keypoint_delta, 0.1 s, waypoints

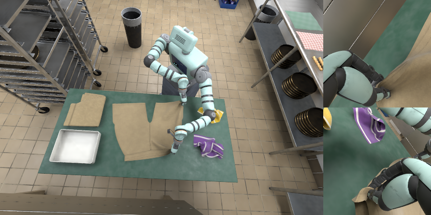R 241 1039 541, 0 100 0, 15 0 -99, 0, tips 14 38 101, 18 49 105, 3 44 104. L 152 1083 169, 0 100 0, 23 0 97, 0, tips 13 -28 105, 18 -41 105, 4 -40 105. Base. Camera 1147, 6 90 43, 100 -7 0

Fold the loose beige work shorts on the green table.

R496488501497501499499501499t502523487i498479489m501491495 L498494499498500496500500505t504465482i496522487m501512493 B499501500
